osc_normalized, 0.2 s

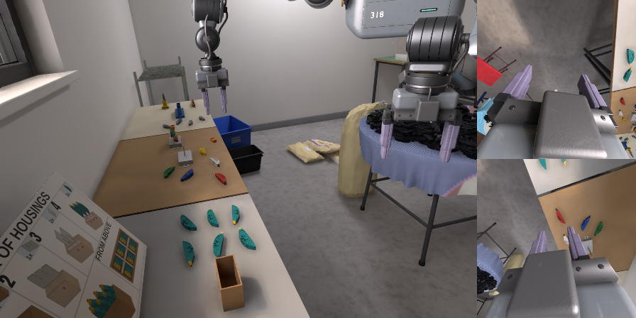R 312 -536 293, 0 0 -100, 41 -91 0, 43. L 547 -20 273, 0 0 -100, 0 -100 0, 94. Base. Camera 1158 -165 532, -85 -31 -41, -31 95 -8

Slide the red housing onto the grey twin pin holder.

[-0.158, -0.090, -0.065, 0.003, -0.004, 0.227, 0.19, 0.000, 0.000, 0.000, 0.000, 0.000, 0.000, -1.00, 0.000, 0.000, 0.000]
